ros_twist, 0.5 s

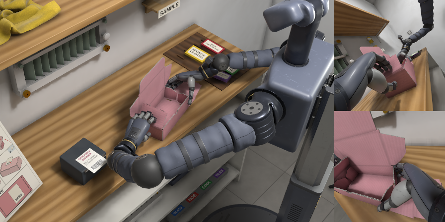R 477 -94 899, -1 79 -62, 100 2 0, 96, tips 14 -11 123, 21 115 119, 4 112 124, -12 103 121, -27 102 104. L 461 132 933, 7 -79 -61, -5 61 -79, 40, tips 15 -18 124, 21 -72 124, 4 -75 125, -13 -76 122, -28 -78 110. Base. Camera -164 1223 2268, 33 -63 -70, -87 -50 5

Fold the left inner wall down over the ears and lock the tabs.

right_twist: {linear: {x: 0.000, y: 0.000, z: 0.000}, angular: {x: 0.00, y: 0.00, z: 0.00}}
right_gripper: {position: 0.096}
right_thumb: {thumb_x: 0.001, thumb_y: -0.009, thumb_z: -0.003}
right_index: {index_x: -0.001, index_y: 0.002, index_z: -0.002}
right_middle: {middle_x: 0.002, middle_y: 0.000, middle_z: -0.001}
right_ring: {ring_x: 0.000, ring_y: 0.000, ring_z: 0.000}
right_little: {little_x: 0.000, little_y: 0.000, little_z: 0.000}
left_twist: {linear: {x: 0.002, y: -0.039, z: 0.012}, angular: {x: 0.28, y: 0.02, z: -0.10}}
left_gripper: {position: 0.043}
left_thumb: {thumb_x: 0.000, thumb_y: 0.000, thumb_z: 0.000}
left_index: {index_x: 0.001, index_y: -0.002, index_z: 0.002}
left_middle: {middle_x: 0.000, middle_y: 0.000, middle_z: 0.000}
left_ring: {ring_x: 0.000, ring_y: 0.000, ring_z: 0.000}
left_little: {little_x: 0.000, little_y: 0.000, little_z: 0.000}
cmd_vel: {linear: {x: 0.000, y: 0.000}, angular: {z: 0.000}}
